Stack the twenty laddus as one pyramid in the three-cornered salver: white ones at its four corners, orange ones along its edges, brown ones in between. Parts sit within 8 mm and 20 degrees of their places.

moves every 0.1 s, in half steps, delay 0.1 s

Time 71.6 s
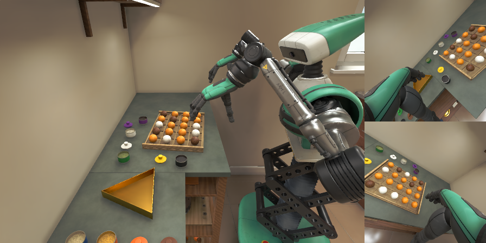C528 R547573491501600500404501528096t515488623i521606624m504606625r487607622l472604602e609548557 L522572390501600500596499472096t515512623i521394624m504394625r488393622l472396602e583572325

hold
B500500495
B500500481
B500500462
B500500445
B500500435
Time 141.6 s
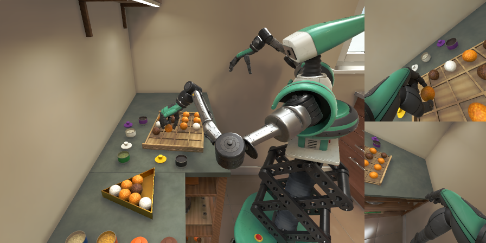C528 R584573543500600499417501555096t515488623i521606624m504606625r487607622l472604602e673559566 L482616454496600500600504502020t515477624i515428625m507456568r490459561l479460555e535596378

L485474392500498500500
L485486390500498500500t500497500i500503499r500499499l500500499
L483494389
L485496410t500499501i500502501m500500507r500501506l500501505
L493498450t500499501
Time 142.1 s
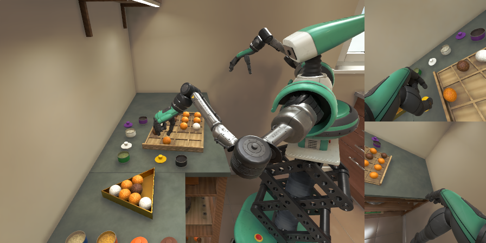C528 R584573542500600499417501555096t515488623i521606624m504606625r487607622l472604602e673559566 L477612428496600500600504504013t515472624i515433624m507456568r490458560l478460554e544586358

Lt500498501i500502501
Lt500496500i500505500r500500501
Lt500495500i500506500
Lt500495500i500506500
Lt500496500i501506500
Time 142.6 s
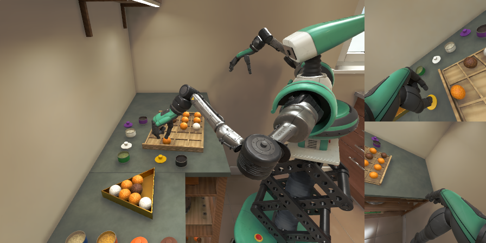C528 R584573543500600499417501555096t515488623i521606624m504606625r487607622l472604602e673559566 L477612424497600500600503504006t515468624i516438626m507456574r490460566l478461560e547582353

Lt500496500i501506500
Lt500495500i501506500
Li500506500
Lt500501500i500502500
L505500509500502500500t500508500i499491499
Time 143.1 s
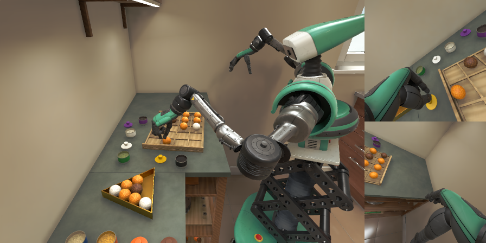C528 R584573542500600499417501555096t515488623i521606624m504606625r487607622l472604602e673559566 L477612424497600500600503504000t515462625i516446626m507456574r490460566l478461560e547583353

L512500522500506500500t500513500i499483500
L522500549500508500500t500517500i499480500
L532500571500510500500t499518500i499481500
L539500588500510500500t500512500
L544502597500510500500
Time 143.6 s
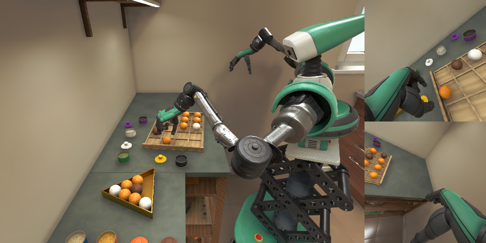C528 R584573542500600499417501555096t515488623i521606624m504606625r487607622l472604602e673559566 L482612435497600500600503498028t515483625i515423626m507456575r490460566l478461560e544587358

L545500601500510500500
L545502601500510500500
L545502599500510498500
L545504599500510498500e476518579
L543512593500510500500
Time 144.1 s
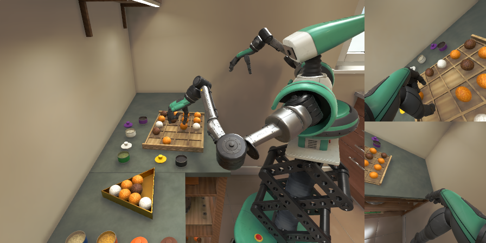C528 R584573542500600499417501555096t515488623i521606624m504606625r487607622l472604602e673559566 L493612460497600500599503489033t515486625i515420626m507456575r490460566l478461560e536596377

L538522584500510500500
L528530560
L516530533
L506522511
L502510502
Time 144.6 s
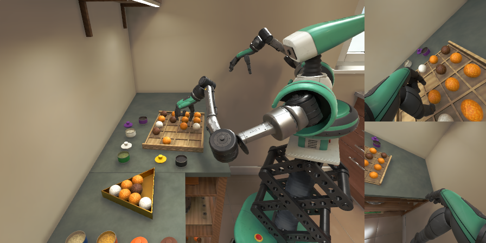C528 R584573543500600499417501555096t515488623i521606624m504606625r487607622l472604602e673559566 L500618475497600500599503484033t515486625i515419626m507456575r490460566l478461560e534600391

hold
hold
L500524500t500496500i500502500
L500544500t500493500i500505500
L500544498i500505500
L498524498t499495500i500506500
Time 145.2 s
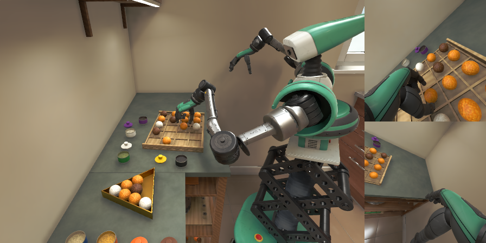C528 R584573543500600499417501555096t515488623i521606624m504606625r487607622l472604602e673559566 L500623476497600501599503484029t515483625i515422626m507456575r490460566l478461560e535602390

Lt499496500i500506500
Lt500496500i500506500
Lt501498499i501503499
Lt501495499i501505499m500500497r500500498l501500498
Lr500500497
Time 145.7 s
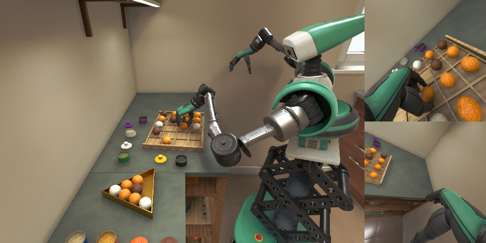C528 R584573542500600499417501555096t515488623i521606624m504606625r487607622l472604602e673559566 L500626475497600501599503484022t515479625i515427626m507456574r490460566l478461560e535603389

Lt500494499i500505499m500500497r500500497l501500497
Lm500500497r500500497
L502492500i500505499m500500497r500500497l500500498
L502480500m500500497r500499498l500499498
L499462494
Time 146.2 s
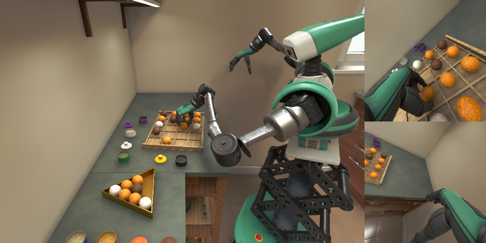C528 R584573542500600499417501555096t515488623i521606624m504606625r487607622l472604602e673559566 L500625475497600501599503484020t515477624i515428625m507456569r490460562l479461556e535603389

L495444481
L488438455500498502500e493468470
L480446427500496500500
L472462406500496500500
L470480395500496500500
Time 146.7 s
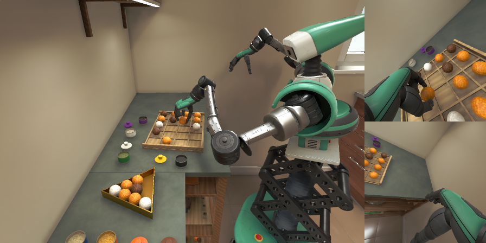C528 R584573543500600499417501555096t515488623i521606624m504606625r487607622l472604602e673559566 L498614468496600501599504485019t515477624i515429625m507456568r490459561l479460555e534598384

L468492393500494500500
L470496393498492500500
L470496393498492500500
L470496393500494500500
L470498393500494500500
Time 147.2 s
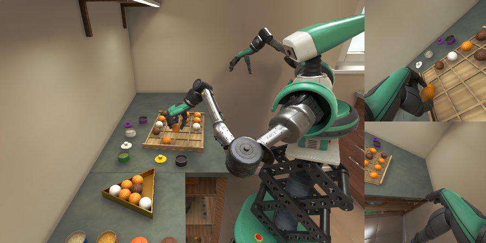C528 R584573542500600499417501555096t515488623i521606624m504606625r487607622l472604602e673559566 L490611441497600500599503491019t515476624i515429625m507456568r490459561l479460555e543589361

L470498393500492502500
L468496395500492502500
L468496395500492500500e565398453
L468496393498492500500
L468498393500492500500
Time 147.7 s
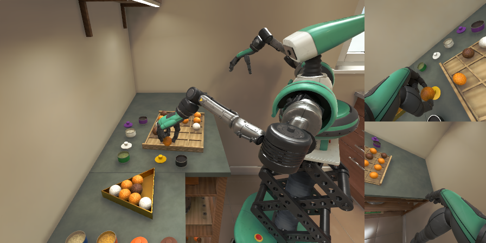C528 R584573542500600499417501555096t515488623i521606624m504606625r487607622l472604602e673559566 L482611414497600500600503497019t515476624i515429625m507456568r490459561l479460555e558566343

L468498393500492500500
L470498393500492500500
L470498393498494502500
L468500393500494502500
L470504395500494500500
